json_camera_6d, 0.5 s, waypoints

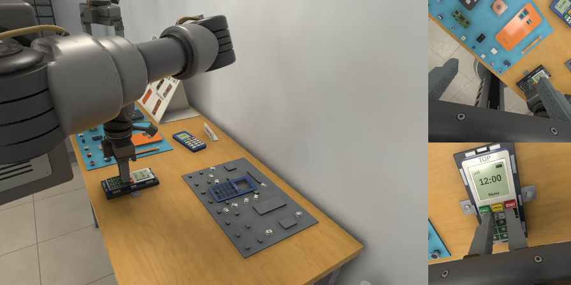R -248 89 796, -5 86 51, 51 46 -73, 18. L -323 -278 856, -6 86 51, 89 27 -36, 110. Base. Camera 1384, 5 -86 -51
{"right": {"position": [-0.248, 0.089, 0.796], "rotation": [0.860, -0.219, 0.460, 0.507, 0.464, -0.727], "gripper": 0.018}, "left": {"position": [-0.323, -0.278, 0.856], "rotation": [0.450, -0.431, 0.782, 0.891, 0.271, -0.363], "gripper": 0.110}, "base": [0.000, 0.000, 0.000]}

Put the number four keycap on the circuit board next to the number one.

{"right": {"position": [-0.233, 0.075, 0.785], "rotation": [0.859, -0.212, 0.465, 0.507, 0.465, -0.726], "gripper": 0.016}, "left": {"position": [-0.323, -0.278, 0.855], "rotation": [0.450, -0.431, 0.782, 0.891, 0.271, -0.363], "gripper": 0.110}, "base": [0.000, 0.000, 0.000]}
